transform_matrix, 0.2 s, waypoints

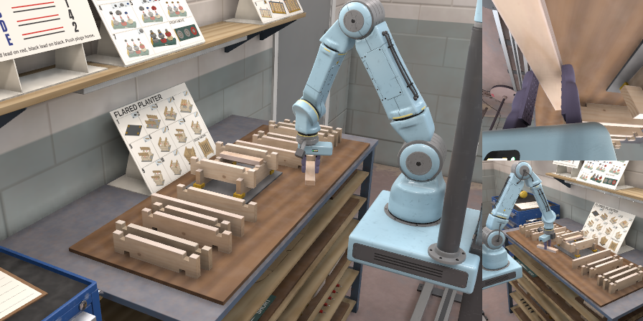R 410 -34 106, 0 1 -100, 93 38 0, 29. Base. Camera -176 1446 795, 45 -81 -39, -88 -48 0
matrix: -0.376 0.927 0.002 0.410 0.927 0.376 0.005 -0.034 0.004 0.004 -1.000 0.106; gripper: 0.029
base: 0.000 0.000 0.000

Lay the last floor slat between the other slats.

matrix: -0.516 0.856 0.001 0.436 0.856 0.516 0.005 -0.031 0.004 0.004 -1.000 0.129; gripper: 0.000
